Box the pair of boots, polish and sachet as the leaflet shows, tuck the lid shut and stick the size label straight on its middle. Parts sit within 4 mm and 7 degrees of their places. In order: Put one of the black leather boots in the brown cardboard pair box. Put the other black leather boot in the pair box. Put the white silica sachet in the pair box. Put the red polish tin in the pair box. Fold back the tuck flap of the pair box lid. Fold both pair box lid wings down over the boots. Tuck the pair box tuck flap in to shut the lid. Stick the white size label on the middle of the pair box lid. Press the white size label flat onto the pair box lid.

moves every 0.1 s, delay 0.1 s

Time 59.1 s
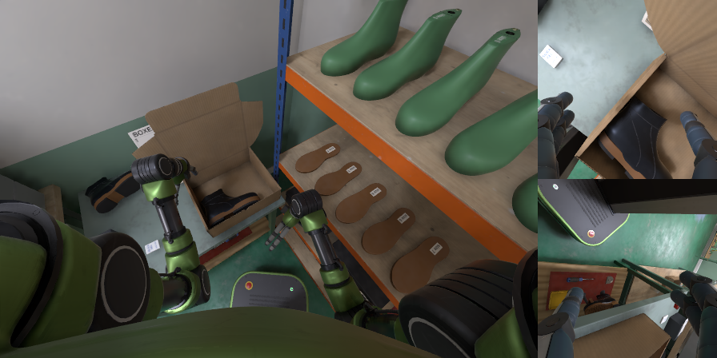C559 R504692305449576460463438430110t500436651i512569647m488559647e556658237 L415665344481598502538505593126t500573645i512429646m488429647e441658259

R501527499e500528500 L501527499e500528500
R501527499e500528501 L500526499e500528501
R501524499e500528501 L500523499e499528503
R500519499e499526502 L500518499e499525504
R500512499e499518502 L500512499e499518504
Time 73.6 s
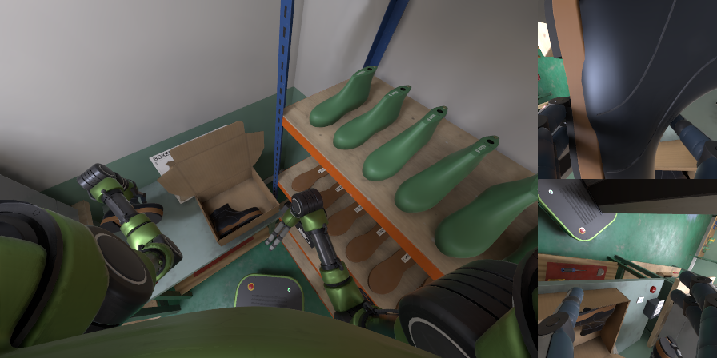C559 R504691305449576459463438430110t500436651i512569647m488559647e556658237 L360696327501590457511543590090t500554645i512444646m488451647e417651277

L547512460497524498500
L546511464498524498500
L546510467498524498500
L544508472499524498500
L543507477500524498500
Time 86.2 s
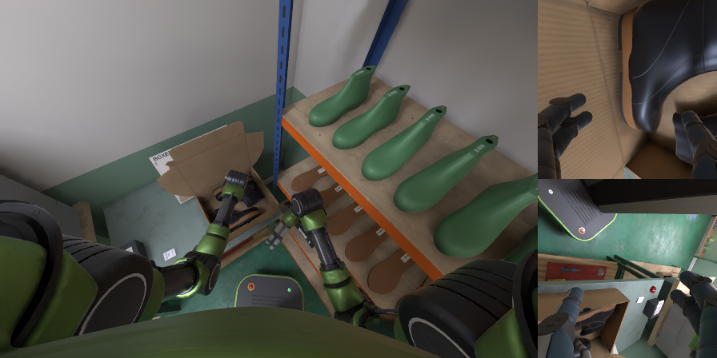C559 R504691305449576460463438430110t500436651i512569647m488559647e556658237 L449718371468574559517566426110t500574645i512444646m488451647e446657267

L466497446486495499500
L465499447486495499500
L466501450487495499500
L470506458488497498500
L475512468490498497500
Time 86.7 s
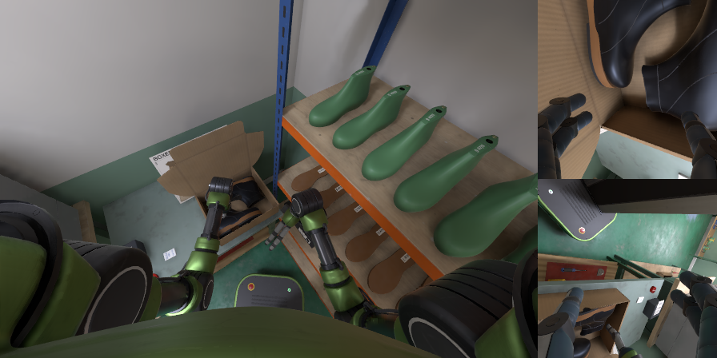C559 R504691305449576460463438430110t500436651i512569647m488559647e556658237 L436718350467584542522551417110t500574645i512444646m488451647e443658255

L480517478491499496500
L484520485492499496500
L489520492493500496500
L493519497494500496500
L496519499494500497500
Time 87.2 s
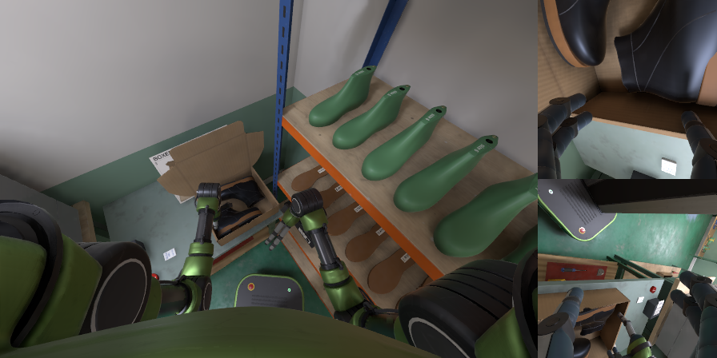C559 R504691305449576460463438430110t500436651i512569647m488559647e556658237 L428724341471590531526539412110t500574645i512444646m488451647e443658253

L498518500495500497500
L499515500
L500512499
L500507499
hold
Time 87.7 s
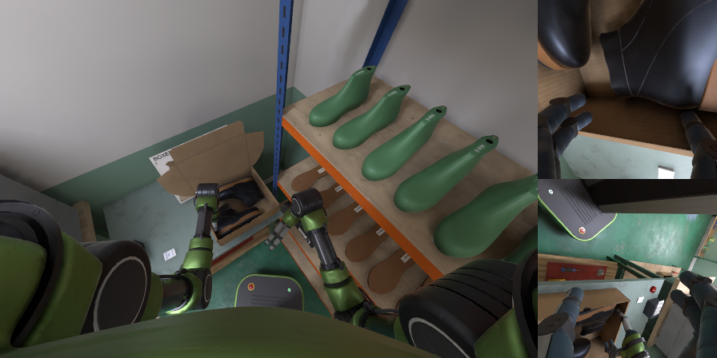C559 R504691305449576460463438430110t500436651i512569647m488559647e556658237 L427731341474593525527532409110t500574645i512444646m488451647e442658258

hold
hold
L501500500
L501501500
L503501499
L504501498
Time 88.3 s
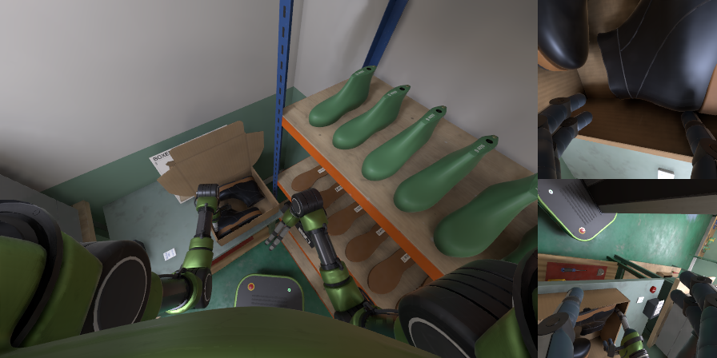C559 R504691305449576460463438430110t500436651i512569647m488559647e556658237 L427733341474593525527532409110t500574645i512444646m488451647e442658258

L505500497t500499500
L506500497
L506500497
L506500497t500501500
L505500498t500502500
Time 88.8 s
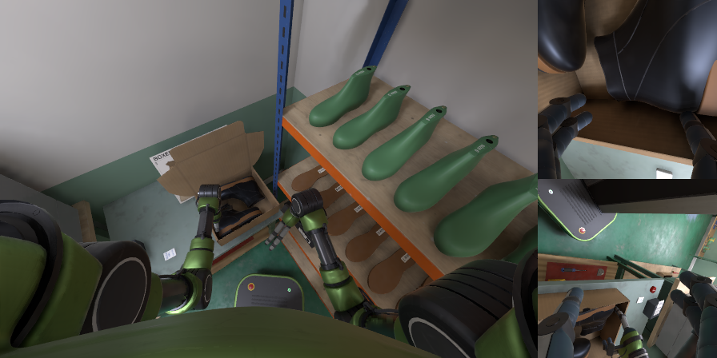C559 R504691305449576460463438430110t500436651i512569647m488559647e556658237 L429733340474593525527532409108t500573646i512444646m488451647e443658258

hold
L502500499500499499500t500502500
hold
Lt500502499
Lt500501498
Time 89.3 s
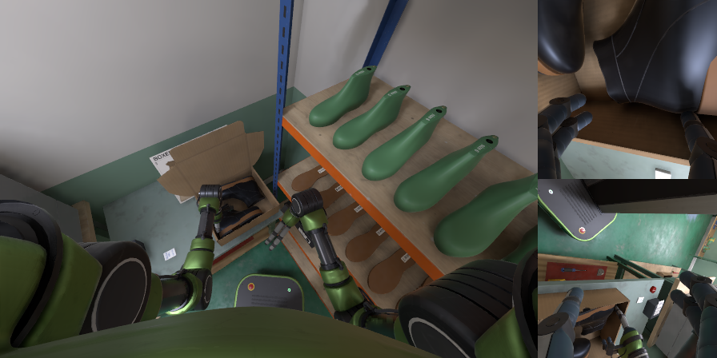C559 R504691305449576460463438430110t500436651i512569647m488559647e556658237 L429733340474594524527531409109t500574646i512444646m488451647e443658258

L502500499t500501497
L503500499t500501497
L504500499t500500498
L505499499t500499501
Lt500497503
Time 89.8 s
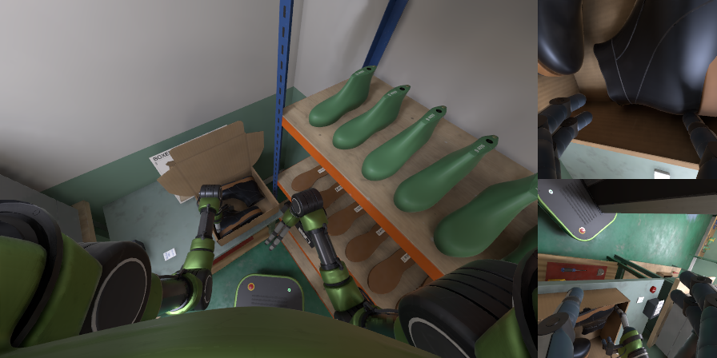C559 R504691305449576460463438430110t500436651i512569647m488559647e556658237 L430733340475594524527531409110t500575643i512444646m488451647e443658258

Lt500492506
L502500500
Lt500492505
Lt500494503
Lt500496502
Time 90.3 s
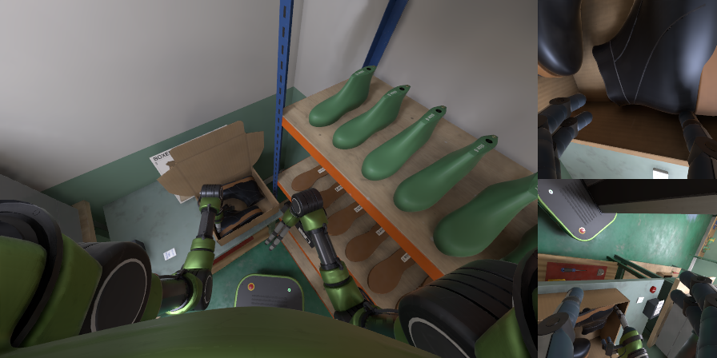C558 R504691306449576460463438430110t500436651i512569647m488559647e556658238 L431732340475594524527530409107t500572647i512444646m488451647e443658258

Lt500498500
L498500501
L494500501
L492499501
L491499500
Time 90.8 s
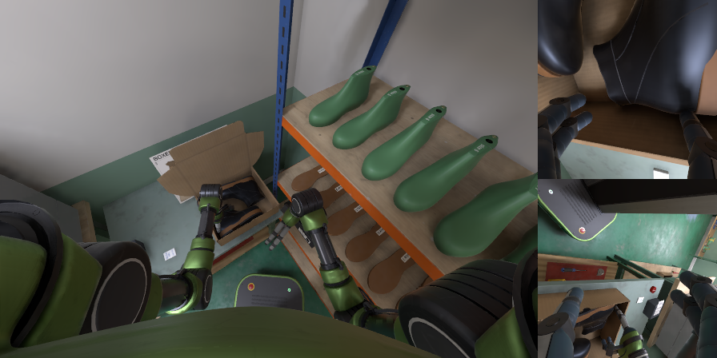C558 R504691305449576460463438430110t500436651i512569647m488559647e556658237 L430732340475594524527530409108t500573647i512444646m488451647e443658258

L493501500t500497500
L494503500
L496505500
L498505501
L500503501
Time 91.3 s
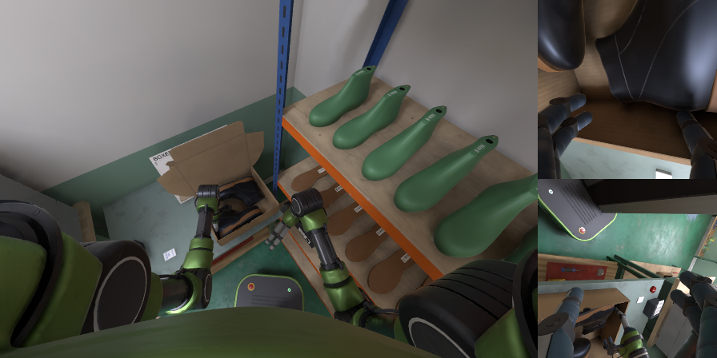C559 R504691305449576460463438430110t500436651i512569647m488559647e556658237 L427734340475594524528531409105t500569647i512444646m488451647e442658258

L502501502
L503501501
L504501502
hold
hold
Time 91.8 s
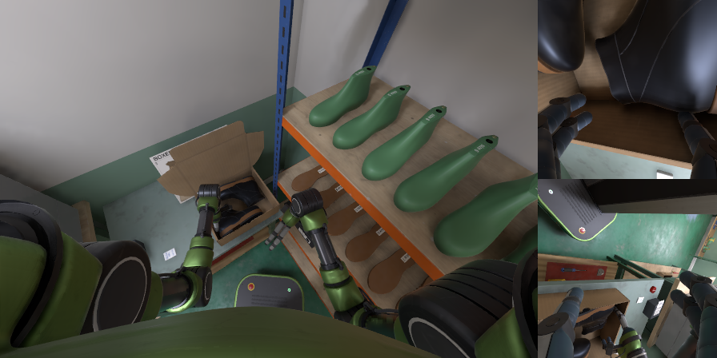C558 R504691305449576460463438430110t500436651i512569647m488559647e556658237 L428734341474594524527531409106t500570646i512444646m488451647e442658259

hold
L503500500t500499501
hold
L503499501
L503499501
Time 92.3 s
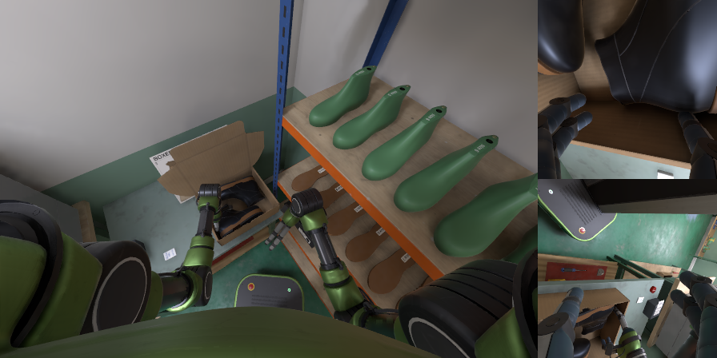C558 R504691305449576460463438430110t500436651i512569647m488559647e556658237 L428734341474594524527530409106t500571647i512444646m488451647e442658260

L503499501
L503499500
L503499500
hold
hold
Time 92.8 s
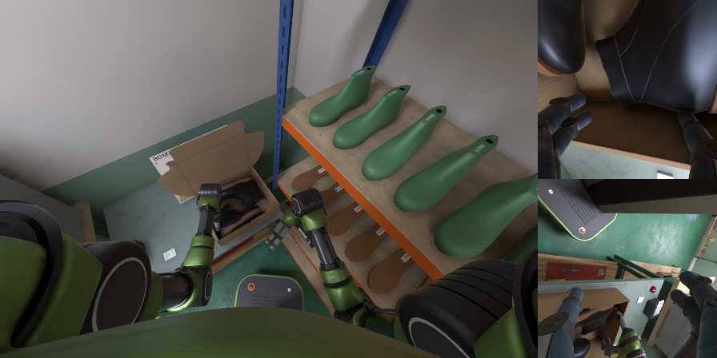C559 R504691305449576460463438430110t500436651i512569647m488559647e556658237 L429734341474594524527531409107t500571647i512444646m488451647e443658260

hold
L499495499t500499498i500505500m500503499
L498490498t500491498i500513500m500511499
L498481498t500491499i500513501m500511500
L500473497501500501500t500489499i500513500m500512500
L502463496506500504500t500488500i500512500m500512500
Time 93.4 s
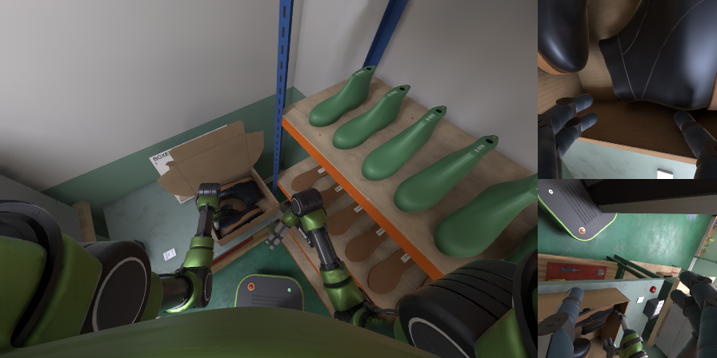C559 R504691305449576460463438430110t500436651i512569647m488559647e556658237 L428731341475594525528531409090t500564646i512454646m488459646e442658258

L503457494512500508500t500488500i500512500m500510500
L501454492516502509500t500487500i500512500m500505500
L497456490517506509500t500488500i500505500m500504500
L488464488513512508500t500488500i500505500m500502500
L479474485508518507500t500488500
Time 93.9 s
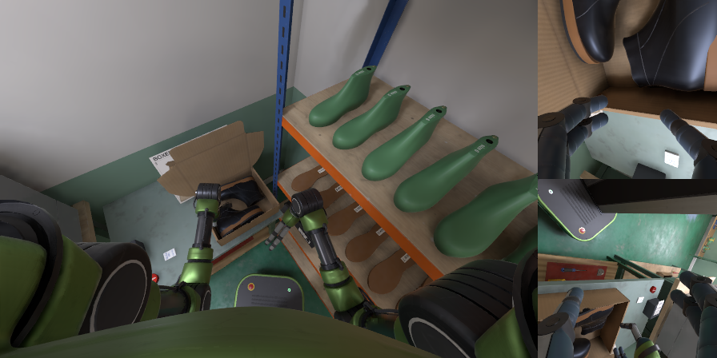C559 R504691305449576459463438430110t500436651i512569647m488559647e556658237 L428715339468586538522546414059t500546645i512470647m488470647e443658247

L473486484501521506500t500488500
L471496482495522506500t500498500i500503500m500503500
L472505482491522505500t500490498i500509498m500509498
L473510481488521505500t500498500i500501500m500501500
L475515480486520504500t500490498i500505499m500505499
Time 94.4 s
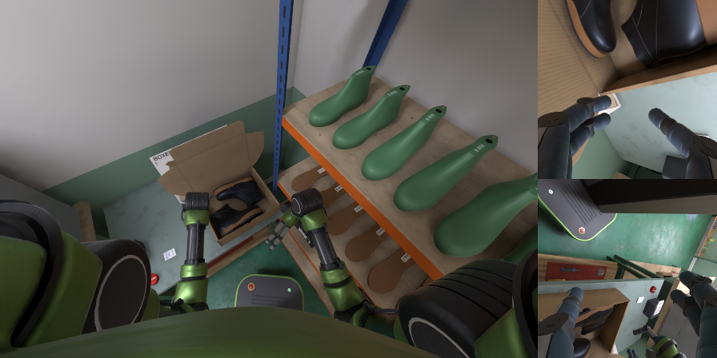C558 R504691305449576460463438430110t500436651i512569647m488559647e556658237 L419709334473583549494549413042t500533645i512474646m488475646e445657236

L476517480485519504500t500500501i500495501m500495501
L476519480485519504500t500500501
L476520480485520504500
L477521480485520504500
L477520480485520503500
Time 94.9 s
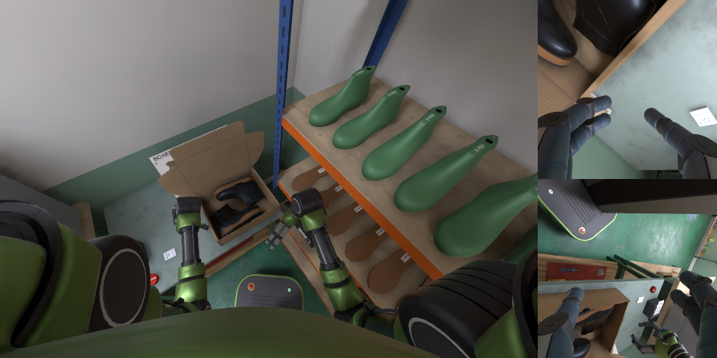C559 R504691305449576460463438430110t500436651i512569647m488559647e556658237 L409716326481591537467530411039t500529646i512473647m488473647e447657237

L477520480485519503500
L477519479485519503500
L477519479485519503500
L477519479484520503500
L477519479484520502500
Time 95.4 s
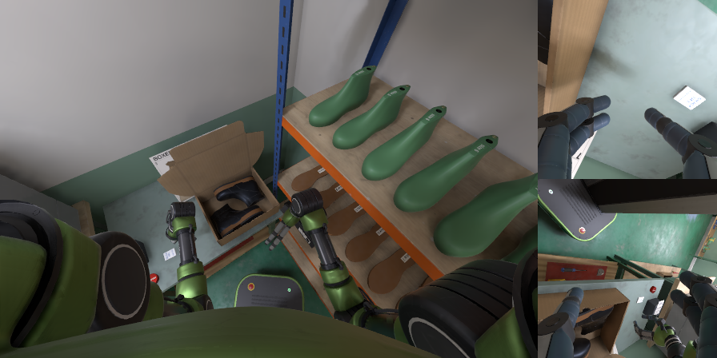C559 R504691305449576460463438430110t500436651i512569647m488559647e556658237 L399725318486597522442510419040t500529646i512472647m488472647e448657240

L477518479484519502500
L477517479485519502500
L478517480485519502500
L479519480485519502500
L481521482486517502500
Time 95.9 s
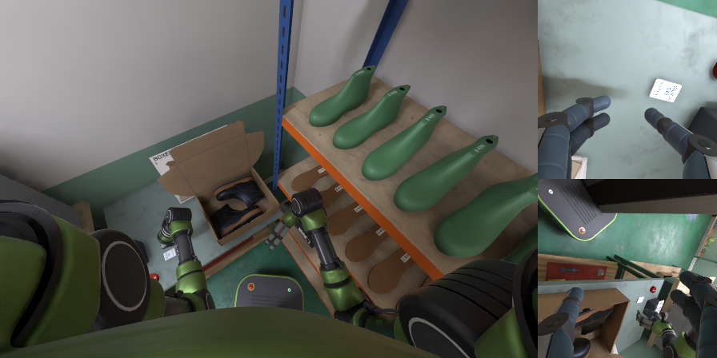C559 R504691305449576460463438430110t500436651i512569647m488559647e556658237 L390732309488599504422493438040t500529646i512472647m488472647e448658243

L486528487490512502500
L492532493
L498526497
L500515498
hold
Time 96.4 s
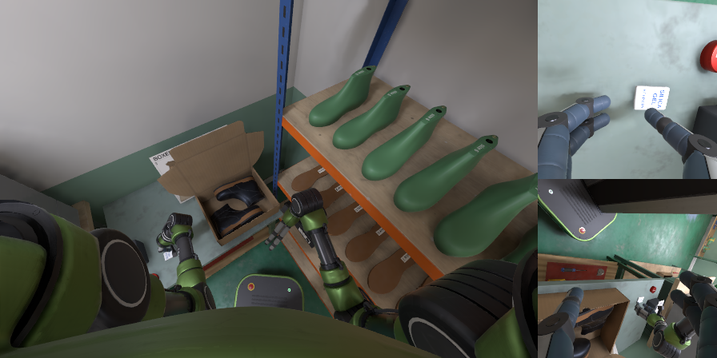C559 R504691305449576460463438430110t500436651i512569647m488559647e556658237 L385743304486599493414484452040t500529646i512472647m488472647e446658247

hold
hold
Lt500511500i500508500m500510500
Lt500530500i500516497m500517496
Lt500523501i500519494m500519494
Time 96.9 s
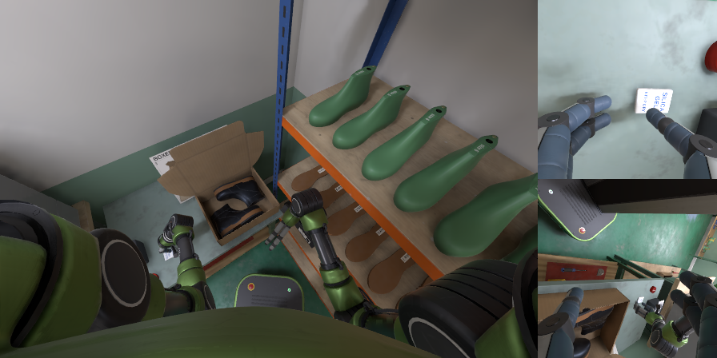C558 R504691305449576460463438430110t500436651i512569647m488559647e556658237 L385745304486599493414484452041t500534646i512475647m488476647e446658247

Lt500520500i500519493m500518493
Lt500515500i500518492m500517492
Lt500514499i500517491m500517491
Lt500513498i500514491m500514491
Lt500513497m500508494
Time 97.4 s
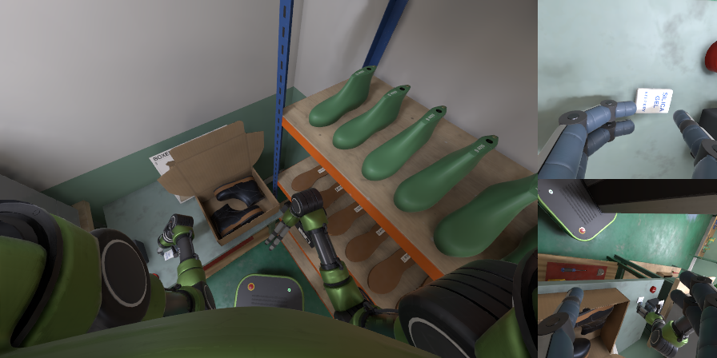C559 R504691305449576460463438430110t500436651i512569647m488559647e556658237 L385745304486599493414484452045t500566646i512503636m488504635e446658247

Lt500512497i500504497
Lt500511497
Lt500510496m500501500
hold
hold
